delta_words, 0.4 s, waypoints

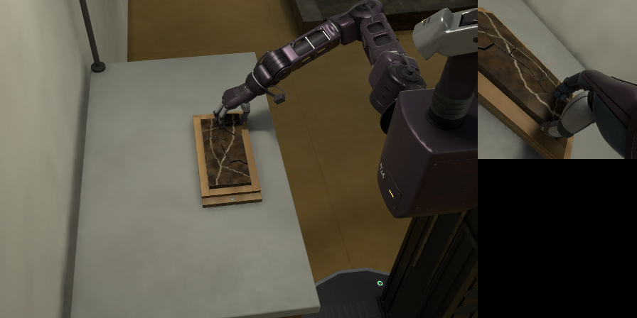R -17 992 1049, -15 99 -4, -96 -15 -23, 40, tips 12 12 105, 20 64 105, 5 66 105, -9 35 47, -18 35 42. Base. Camera 1034, 0 74 68, 100 0 0

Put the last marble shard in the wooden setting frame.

R left 1 up 4 tipnear 3 tipright 6 close 15t502522496i499489498m500489497r500500500l500500500 B500500500
